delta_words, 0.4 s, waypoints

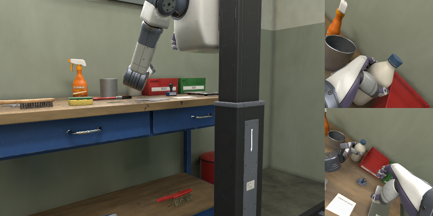R 99 -182 1561, -1 100 0, -57 -1 82, 54, tips 15 12 124, 24 82 125, 7 82 125, -10 40 66, -22 39 59. L -174 -18 1674, 6 26 96, 100 0 -6, 72, tips 16 -5 125, 21 -92 125, 4 -92 125, -12 -93 122, -27 -89 109. Base. Camera 1009, 0 11 99, 100 1 0

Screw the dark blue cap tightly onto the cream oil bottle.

R right 0 tipaway 0 open 1t499500501i500500500m500500500r500500500l500500500 L down 1 near 1 open 1t500502500i500498500m500498500r500498500l500499500 B500500500
